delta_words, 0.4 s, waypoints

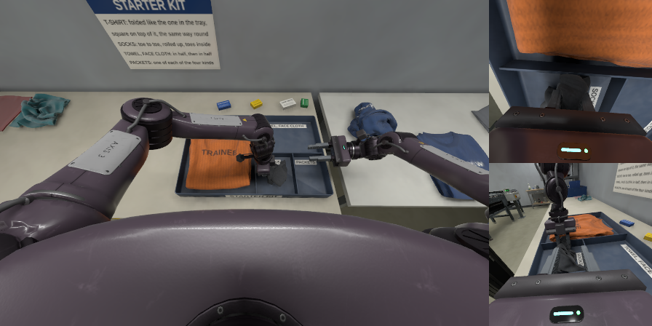R 261 550 322, -97 25 7, 8 0 100, 41. L 88 672 301, 15 99 1, 2 -1 100, 27. Base. Head 0 63. Camera 713, 0 89 45, 100 0 0

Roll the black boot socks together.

L left 1 down 1 tipaway 0 close 7 B500500500 E500500
